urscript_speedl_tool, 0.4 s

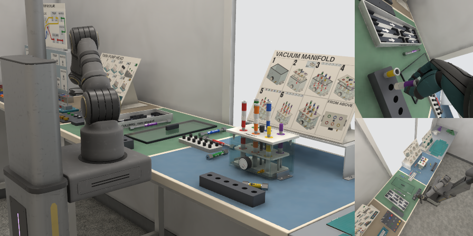R -287 447 1923, 22 97 -10, 59 -5 81, 5, tips 13 25 104, 15 48 105, 5 37 53. Base. Camera 553, 0 23 97, 100 0 0

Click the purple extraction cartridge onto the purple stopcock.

speedl(in_tool([-0.083, 0.041, -0.081, 0.00, 0.00, 0.00]), a=5)
rq_move(255)
set_thumb([0.000, 0.000, 0.000])
set_index([0.000, 0.000, 0.000])
set_middle([0.000, 0.000, 0.000])
set_base([0.000, 0.000, 0.000])
